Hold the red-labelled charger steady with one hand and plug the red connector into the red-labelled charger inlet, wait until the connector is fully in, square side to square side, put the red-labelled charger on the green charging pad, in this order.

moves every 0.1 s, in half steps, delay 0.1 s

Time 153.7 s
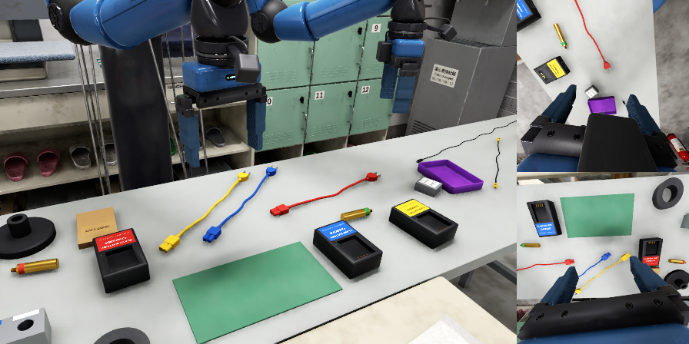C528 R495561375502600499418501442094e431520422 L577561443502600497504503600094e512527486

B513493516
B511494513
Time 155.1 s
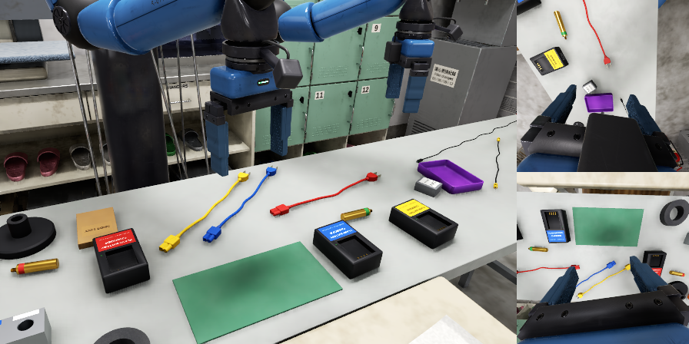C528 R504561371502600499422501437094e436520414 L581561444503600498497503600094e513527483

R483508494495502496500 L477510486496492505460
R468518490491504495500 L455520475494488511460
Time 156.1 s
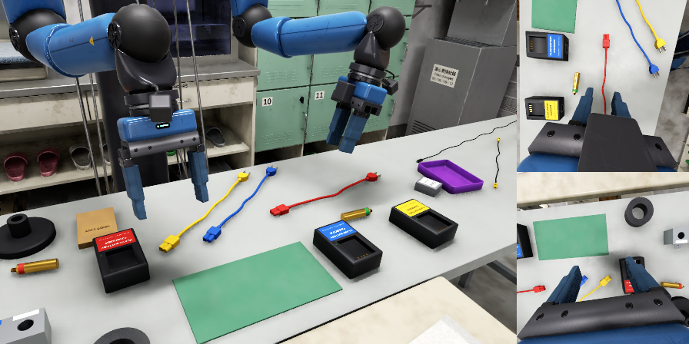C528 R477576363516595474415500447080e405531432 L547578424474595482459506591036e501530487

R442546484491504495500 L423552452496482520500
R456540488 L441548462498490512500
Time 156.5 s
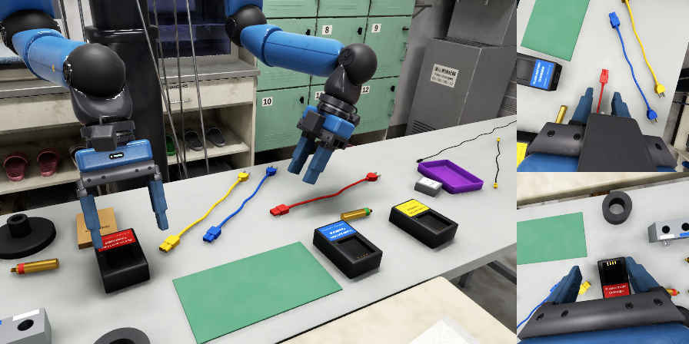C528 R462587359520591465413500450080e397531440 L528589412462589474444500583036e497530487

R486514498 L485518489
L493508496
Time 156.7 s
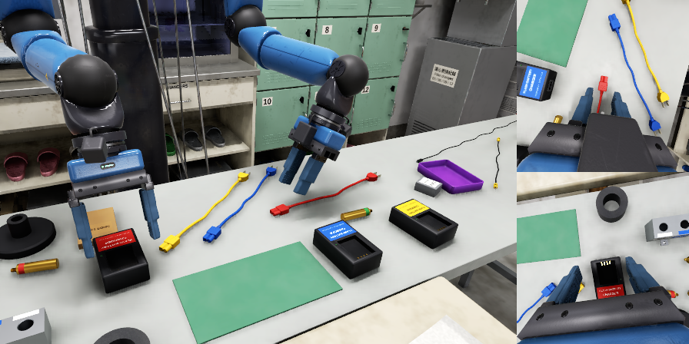C528 R459591358520591465413500450080e396531441 L523594410461588474444500583036e497530487

hold
hold
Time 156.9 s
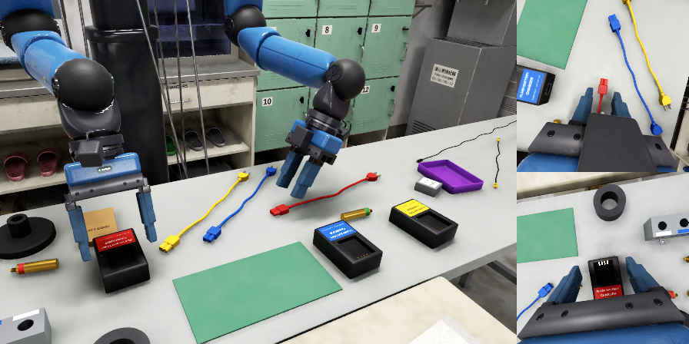C528 R458591358520591465413500450080e396531441 L522596409461588474444500583036e497530487

hold
R500506500 L500506500
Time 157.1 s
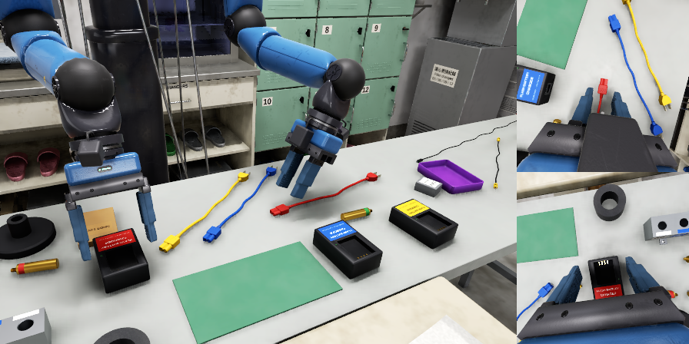C528 R458591358520591465413500450080e396531441 L522595409461588474444500583036e497530487

R500514500 L498512499
R499526502 L495522496
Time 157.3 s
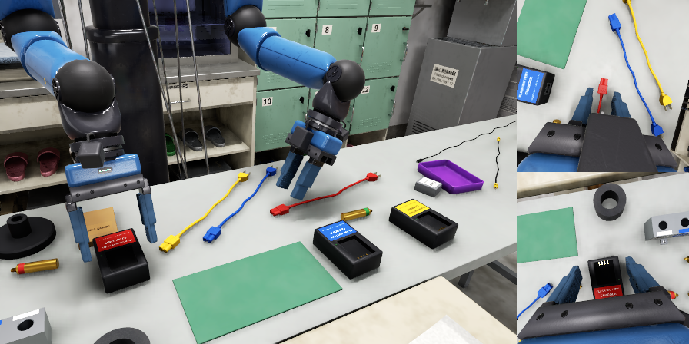C528 R458592358520591465413500450080e396531441 L522596409461588474444500583036e497530487

R499534502 L493530496
R499534502 L495530496
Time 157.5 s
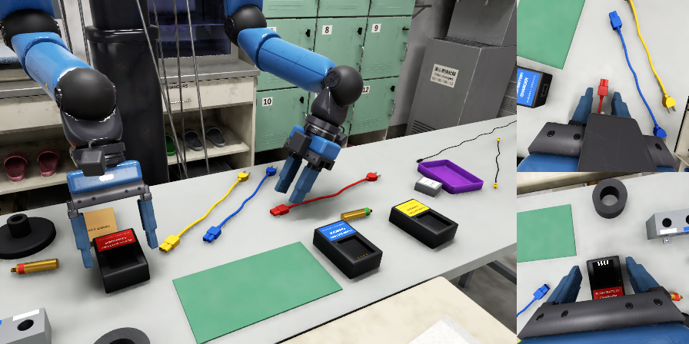C528 R458596358520591465413500450080e396531441 L521599409461588474444500583036e497530486

R499528502 L497526497
R500520500 L496518499
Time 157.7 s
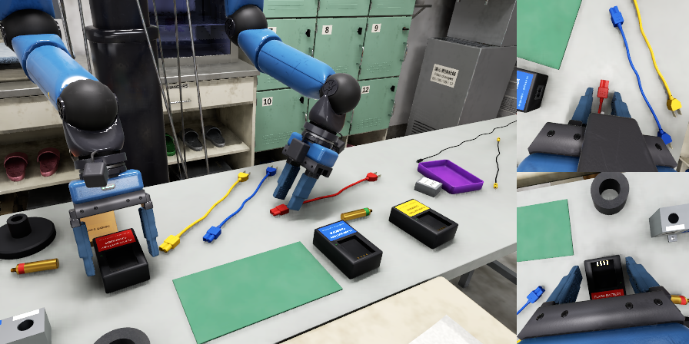C528 R458599359520591465413500450080e397531441 L521603408461588474444500583036e498530486

R498512499 L498510499
R498504499 L498504499
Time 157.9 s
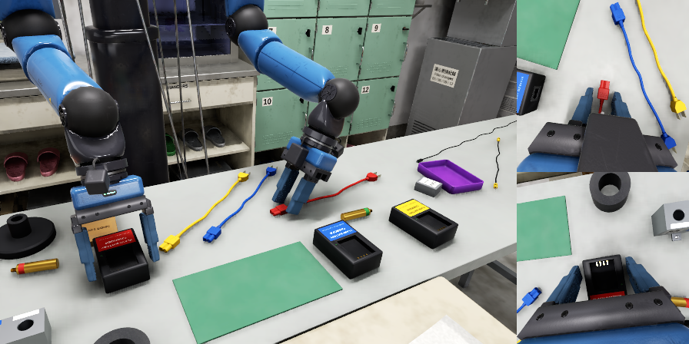C528 R458601358520591465413500450080e397531440 L521604408461588474444500583036e498530485

hold
R499500502 L499500502
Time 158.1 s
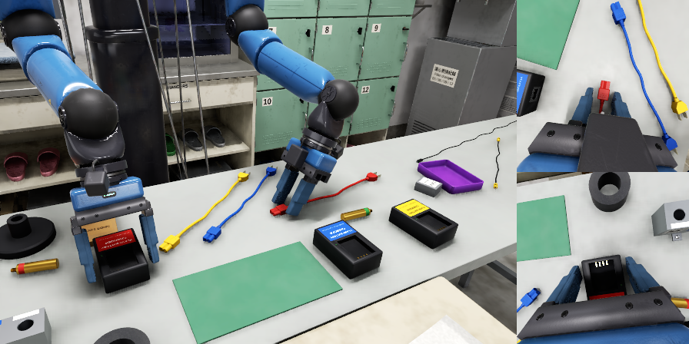C528 R458602358520591465413500450080e397531440 L521605408461588474444500583036e498530485

R499500502500500500460 L500500500500500500464
R500500500500500500460 L500500500
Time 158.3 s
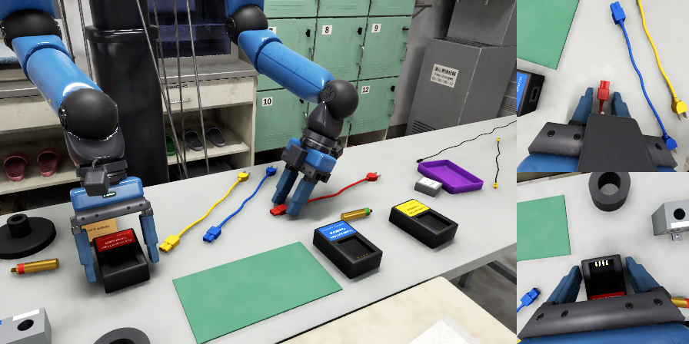C528 R458602359520591465413500450080e397531440 L520605408461588474444500583036e498530485

R500500500500500500460
R500498500500500500460
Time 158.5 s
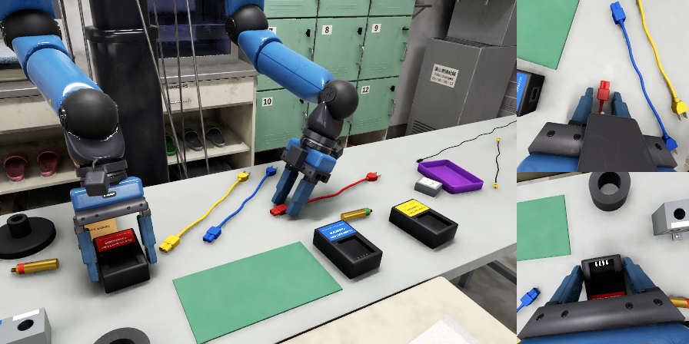C528 R458602359520591465413500450066e397531440 L520605408461588474444500583033e498530485

R500498500500500500490
R500500500500500500490
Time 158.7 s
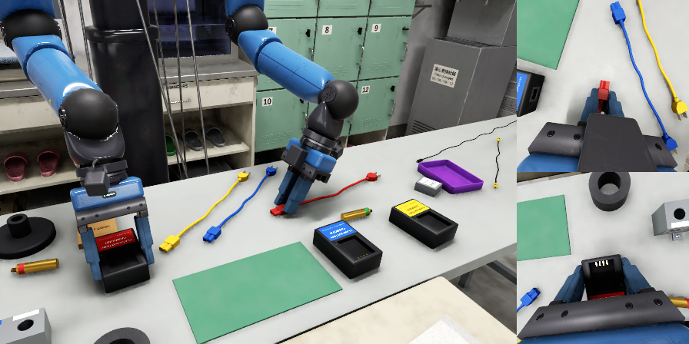C528 R458602359520591465413500450064e397531440 L520605408461588474444500583019e498530485

R500500500500500500490
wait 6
R500490500 L500488500
R502478501500502500500 L500478500500498500500
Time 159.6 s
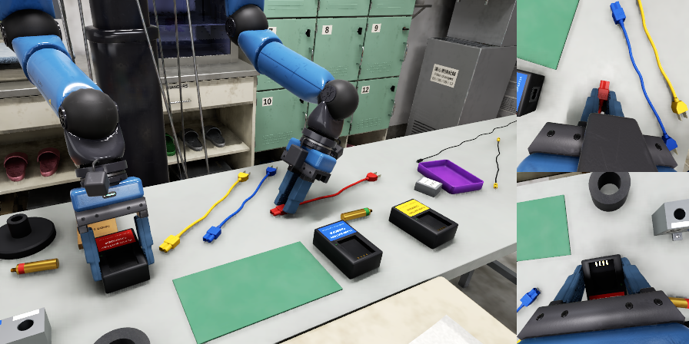C528 R458602359520591465413500450064e397531440 L520605408461588474444500583018e498530485

R508462502500504500500 L497472501500492500500
R518450508502506501500 L494472500503482499500
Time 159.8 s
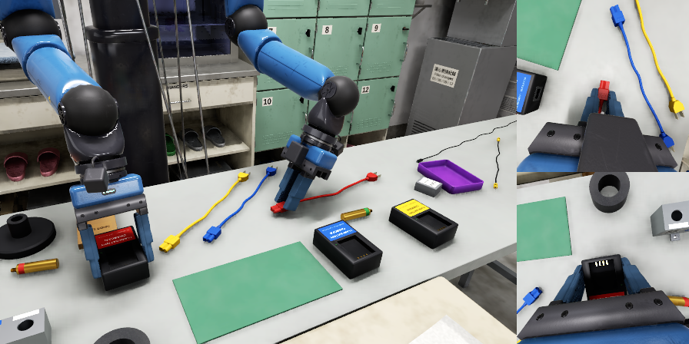C528 R458600359520591464413500451064e397531441 L521603408462588474443500582018e497530486

R545464517502516501500 L492480498503474497500
R570486525502528501500 L492488498501470496500
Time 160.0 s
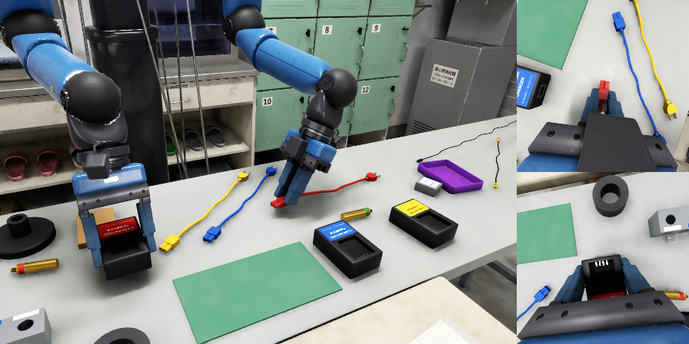C528 R460594359519592464412500453064e397531440 L520599408464589472438500579018e496530488

R583498529502532501500 L492492498501466498500
R585502529504532501500 L492494498500466500500
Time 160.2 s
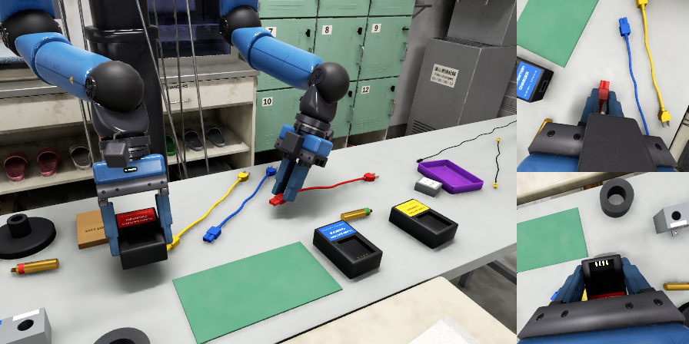C528 R467593362515592463407500462064e399531437 L519598408469590469430500571018e493531491

R585502529503532499500 L492494498500466500500
R583502529501532498500 L492494498500466500500
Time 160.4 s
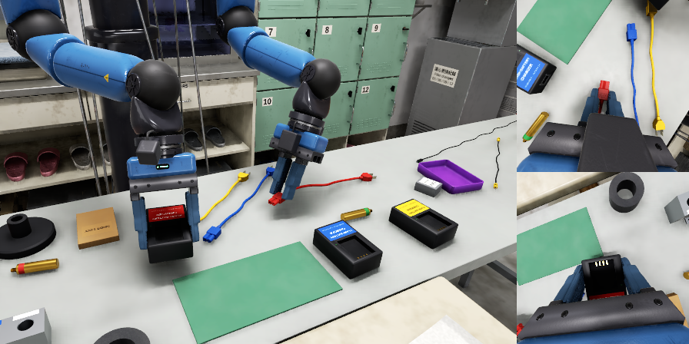C528 R474593364511592462404499471064e406531433 L518597407472590466423500563018e491531494

R583502531500532500500 L492492498498466499500
R581500530500532500500 L492492499498466499500
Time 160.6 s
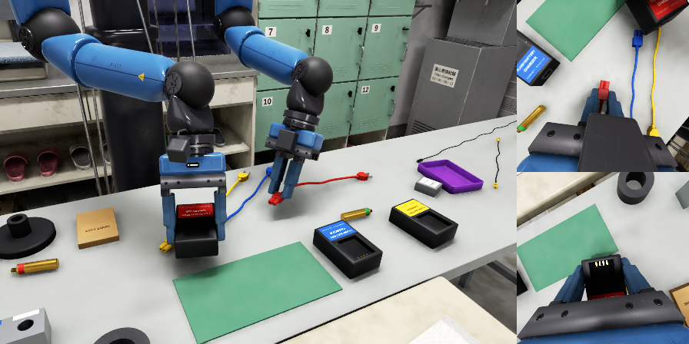C528 R486594368505592461401500486064e413530429 L517597407478590462413500550018e489531497

R575500528500530500500 L492492499497470501500
R565500525500526500500 L492494498496472501500
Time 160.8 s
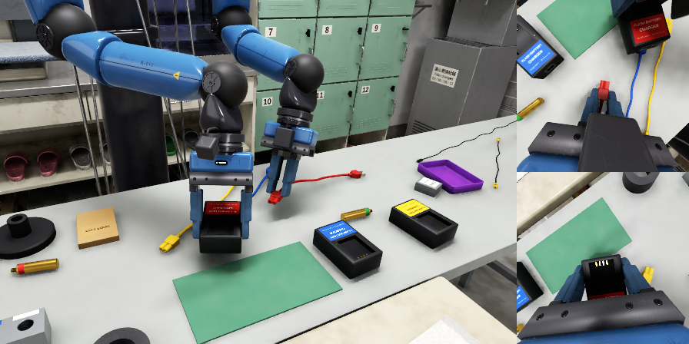C528 R495594371500592461400500499064e423527427 L516596407484590459407501538018e487531500

R553500519498520499500 L494496498496478501500
R539498515499514497500 L496496499497484501500
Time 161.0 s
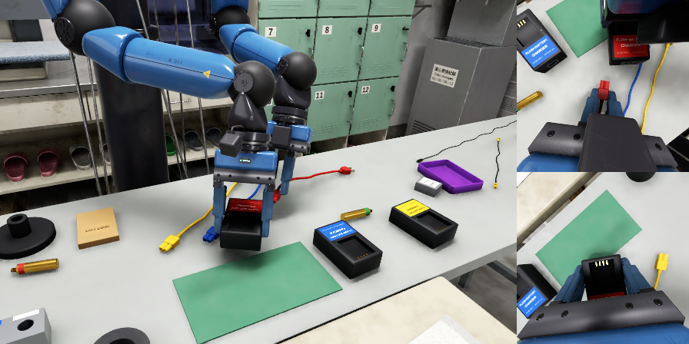C528 R503594374496592460400499509064e432524425 L516595407488589456404501528018e486531503

R524498510499510497500 L496496501499488502500
R513498504500506500500
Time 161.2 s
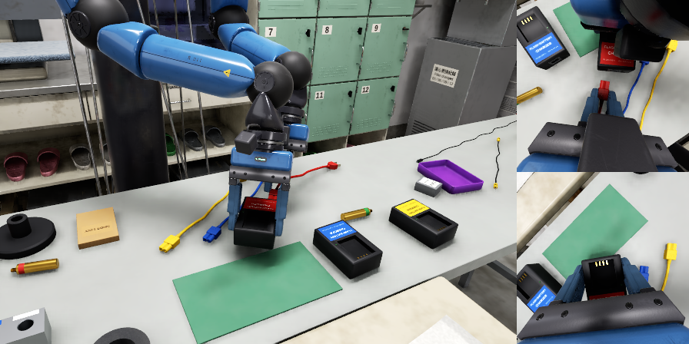C528 R507594375494591460401500515064e437522424 L515595406490589455402500521018e486531504

R508498502 L498498499498498499500
hold
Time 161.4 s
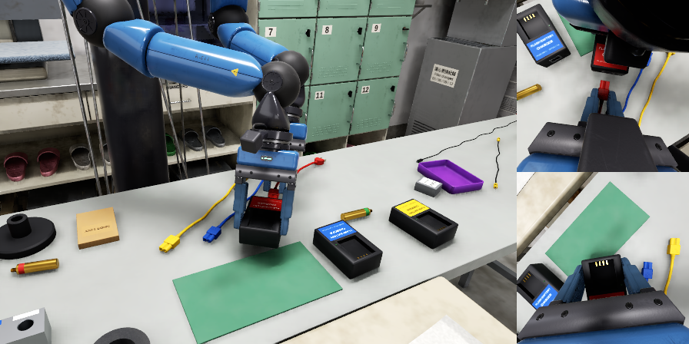C528 R509594376493591460402500518064e440521424 L515595407491588454402500519018e485531505

hold
hold
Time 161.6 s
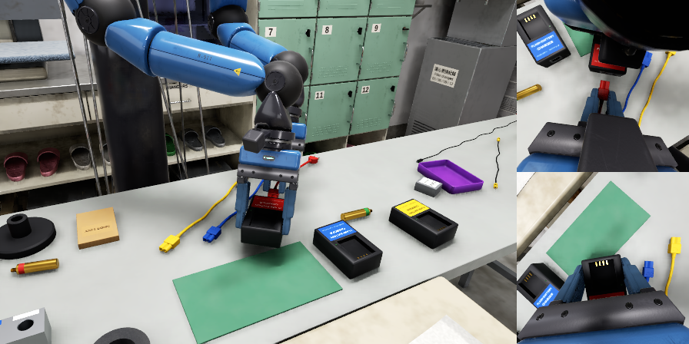C528 R509594376493591460402500518064e440521424 L515595406492588454402500518018e485531505

L504500495
L507500490
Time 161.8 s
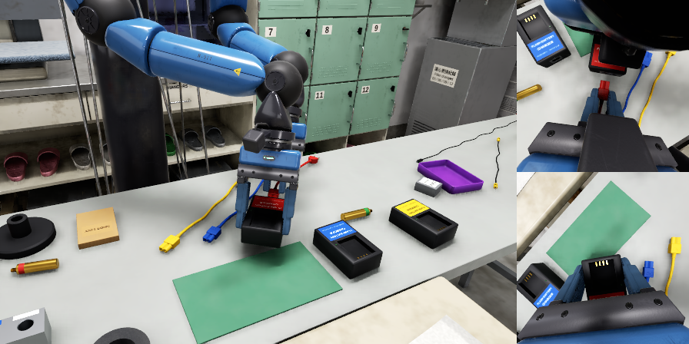C528 R509594376493591460402500518064e440521424 L515595406492588453402500518018e485531505

L508498488
L506500487502498501500
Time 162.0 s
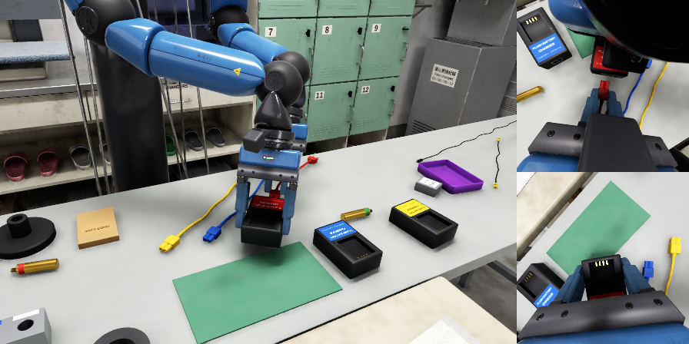C528 R509594376493591460402500518064e440521424 L515595405492588453402500518018e486531504

L506500489
L505498491500500500500
